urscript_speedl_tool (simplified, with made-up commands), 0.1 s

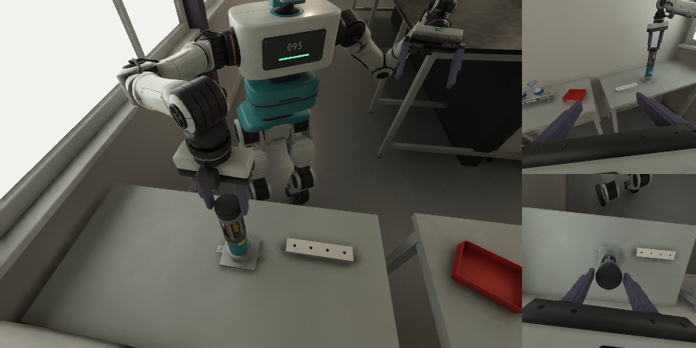R -90 442 271, 0 100 0, 98 0 -21, 68. L 467 374 651, -35 42 -84, -93 -2 37, 128. Base. Camera 1487, -3 78 63, 100 4 0

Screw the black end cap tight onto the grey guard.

right: speedl(in_tool([0.000, 0.003, -0.003, -0.01, 0.00, -1.95]), a=5)
right: rq_move(119)
left: speedl(in_tool([0.000, 0.000, 0.000, 0.00, 0.00, 0.00]), a=5)
left: rq_move(0)
set_base([0.000, 0.000, 0.00])
